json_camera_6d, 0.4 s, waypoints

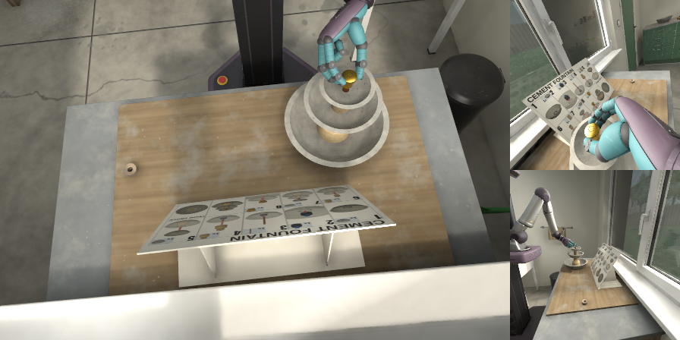R 184 -184 719, 29 91 28, -95 32 -5, 21, tips 17 28 124, 24 65 125, 6 64 125, -10 43 56, -22 42 51. Base. Camera 871, -6 -34 -94
{"arm": {"position": [0.184, -0.184, 0.719], "rotation": [0.139, 0.252, -0.958, -0.947, 0.317, -0.054], "gripper": 0.021, "thumb": [0.017, 0.028, 0.124], "index": [0.024, 0.065, 0.125], "middle": [0.006, 0.064, 0.125], "ring": [-0.010, 0.043, 0.056], "little": [-0.022, 0.042, 0.051]}, "base": [0.000, 0.000, 0.000]}

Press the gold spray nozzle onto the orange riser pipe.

{"arm": {"position": [0.184, -0.183, 0.721], "rotation": [0.139, 0.256, -0.957, -0.947, 0.317, -0.053], "gripper": 0.026, "thumb": [0.017, 0.024, 0.124], "index": [0.023, 0.068, 0.125], "middle": [0.006, 0.067, 0.125], "ring": [-0.010, 0.043, 0.056], "little": [-0.021, 0.041, 0.052]}, "base": [0.000, 0.000, 0.000]}
